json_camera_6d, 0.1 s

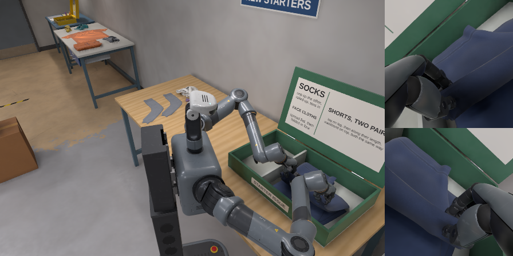R 574 322 1216, 5 82 57, 84 -34 42, 2, tips 15 42 122, 25 59 125, 6 62 126, -13 54 121. L 479 236 1344, 7 82 57, -84 36 -41, 1, tips 16 -42 122, 25 -59 125, 6 -60 126, -13 -51 120. Base. Camera 1076, -6 -83 -56
{"right": {"position": [0.574, 0.322, 1.216], "rotation": [-0.540, -0.453, 0.710, 0.840, -0.343, 0.420], "gripper": 0.002, "thumb": [0.015, 0.042, 0.122], "index": [0.025, 0.059, 0.125], "middle": [0.006, 0.062, 0.126], "ring": [-0.013, 0.054, 0.121]}, "left": {"position": [0.479, 0.236, 1.344], "rotation": [0.541, 0.452, -0.709, -0.838, 0.356, -0.413], "gripper": 0.001, "thumb": [0.016, -0.042, 0.122], "index": [0.025, -0.059, 0.125], "middle": [0.006, -0.060, 0.126], "ring": [-0.013, -0.051, 0.120]}, "base": [0.000, 0.000, 0.000]}

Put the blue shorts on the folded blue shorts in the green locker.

{"right": {"position": [0.565, 0.333, 1.216], "rotation": [-0.538, -0.449, 0.713, 0.842, -0.329, 0.429], "gripper": 0.000, "thumb": [0.023, 0.076, 0.102], "index": [0.023, 0.034, 0.113], "middle": [0.006, 0.046, 0.118], "ring": [-0.013, 0.052, 0.121]}, "left": {"position": [0.471, 0.248, 1.345], "rotation": [0.540, 0.451, -0.711, -0.840, 0.341, -0.422], "gripper": 0.000, "thumb": [0.023, -0.077, 0.102], "index": [0.023, -0.033, 0.113], "middle": [0.006, -0.045, 0.119], "ring": [-0.012, -0.047, 0.118]}, "base": [0.000, 0.000, 0.000]}
